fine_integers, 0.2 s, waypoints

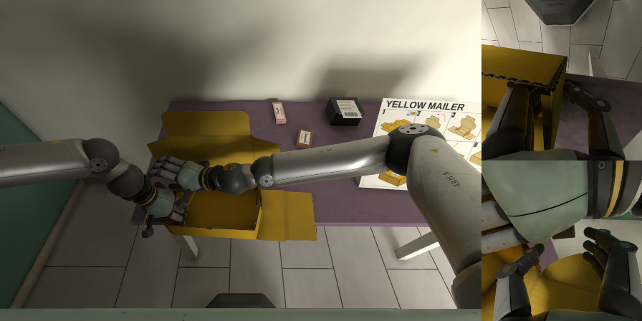R 473 219 128, 27 87 -41, 12 39 91, 63, tips 0 -38 145, 23 43 146, 0 43 146, -23 43 147. L 399 200 20, 3 -26 -96, 7 96 -26, 4, tips 0 9 143, 23 -12 143, 0 -12 146, -23 -13 146. Base. Head 0 52. Camera 125 1 660, 61 0 -79, 0 -100 0
47251,21912,12830,3789,24816,16093,6253,0,-3751,14496,2303,4271,14646,0,4273,14649,-2303,4270,14656,39927,19977,1997,1027,30762,-4134,390,0,926,14299,2303,-1150,14344,0,-1233,14577,-2303,-1275,14559,0,0,0,1,9086

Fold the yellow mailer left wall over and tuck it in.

47251,21412,12330,3765,24841,16081,10514,0,-7983,13778,2303,4238,14647,0,4302,14651,-2303,4214,14647,40010,19931,1962,1049,30797,-4129,0,0,-410,13717,2303,436,13446,0,-429,14256,-2303,-229,14073,13,49,-5,75,9083
